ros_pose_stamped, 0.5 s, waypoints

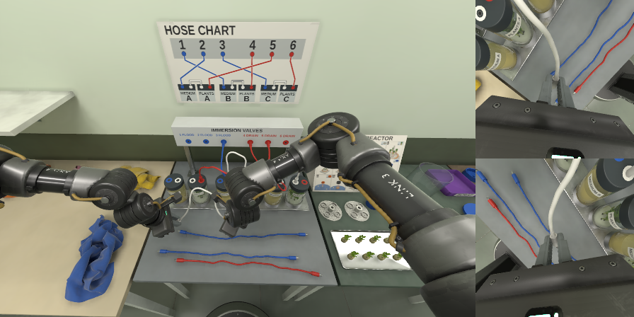R 425 30 169, 30 20 -93, 88 -43 20, 12. L 427 223 167, 30 -22 -93, -90 -39 -20, 12. Base. Head 0 45. Camera 132 1 783, 71 0 -70, 0 -100 0
right_pose: {position: {x: 0.4254, y: 0.0296, z: 0.1689}, orientation: {x: -0.826, y: -0.532, z: -0.185, w: 0.001}}
right_gripper: {position: 0.0120}
left_pose: {position: {x: 0.4269, y: 0.2230, z: 0.1674}, orientation: {x: 0.812, y: -0.553, z: 0.188, w: 0.005}}
left_gripper: {position: 0.0119}
base: {forward: 0.0000, left: 0.0000, turn_left: 0.000}
head: {pan: -0.001, tilt: 0.782}

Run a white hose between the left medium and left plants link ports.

right_pose: {position: {x: 0.4878, y: 0.1506, z: 0.2230}, orientation: {x: -0.828, y: -0.352, z: -0.424, w: 0.103}}
right_gripper: {position: 0.0000}
left_pose: {position: {x: 0.4888, y: 0.2810, z: 0.2224}, orientation: {x: 0.818, y: -0.371, z: 0.425, w: 0.113}}
left_gripper: {position: 0.0000}
base: {forward: 0.0001, left: 0.0000, turn_left: 0.000}
